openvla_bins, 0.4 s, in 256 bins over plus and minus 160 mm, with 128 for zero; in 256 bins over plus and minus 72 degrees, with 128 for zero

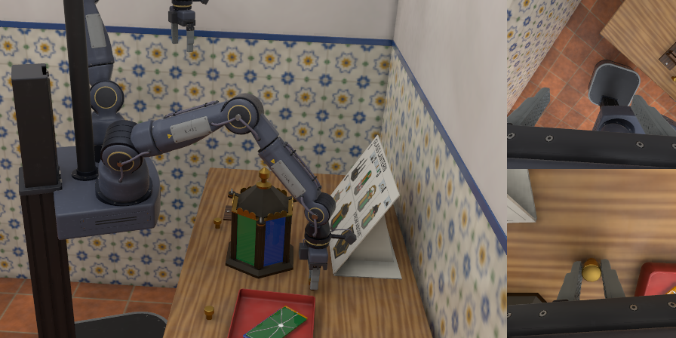R 162 304 1752, -4 90 43, 2 43 -90, 25. L -244 -428 2221, -4 90 42, 51 38 -77, 110. Camera 1040, 4 -90 -43

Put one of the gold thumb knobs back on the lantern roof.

129 88 111 128 125 127 47 128 128 128 128 128 128 255
